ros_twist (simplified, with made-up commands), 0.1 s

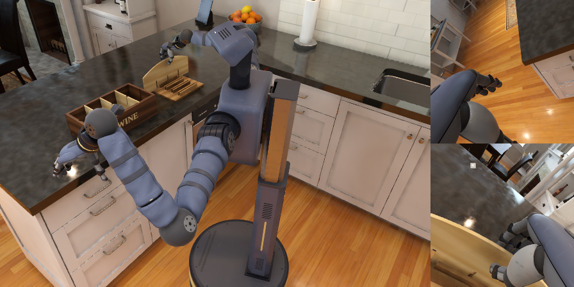R 580 -561 1059, 20 -7 -98, 91 -36 21, 21, tips 15 29 124, 21 65 125, 4 65 125, -12 66 122, -28 68 109. L 369 487 1218, 0 0 -100, -100 0 0, 96, tips 15 12 123, 21 -106 124, 4 -106 125, -13 -107 122, -28 -104 102. Base. Camera -163 1043 1860, 22 -76 -62, -96 -28 1

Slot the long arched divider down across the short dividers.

right_twist: {linear: {x: 0.000, y: 0.000, z: 0.000}, angular: {x: 0.00, y: 0.00, z: 0.00}}
right_gripper: {position: 0.014}
right_thumb: {thumb_x: 0.008, thumb_y: 0.064, thumb_z: 0.002}
right_index: {index_x: -0.008, index_y: -0.038, index_z: -0.001}
right_middle: {middle_x: 0.000, middle_y: -0.052, middle_z: 0.000}
right_ring: {ring_x: 0.000, ring_y: 0.000, ring_z: 0.000}
right_little: {little_x: 0.000, little_y: 0.000, little_z: 0.000}
left_twist: {linear: {x: 0.000, y: 0.000, z: 0.000}, angular: {x: 0.00, y: 0.00, z: 0.00}}
left_gripper: {position: 0.096}
left_thumb: {thumb_x: 0.000, thumb_y: 0.000, thumb_z: 0.000}
left_index: {index_x: 0.000, index_y: 0.000, index_z: 0.000}
left_middle: {middle_x: 0.000, middle_y: 0.000, middle_z: 0.000}
left_ring: {ring_x: 0.000, ring_y: 0.000, ring_z: 0.000}
left_little: {little_x: 0.000, little_y: 0.000, little_z: 0.000}
cmd_vel: {linear: {x: 0.000, y: 0.000}, angular: {z: 0.00}}
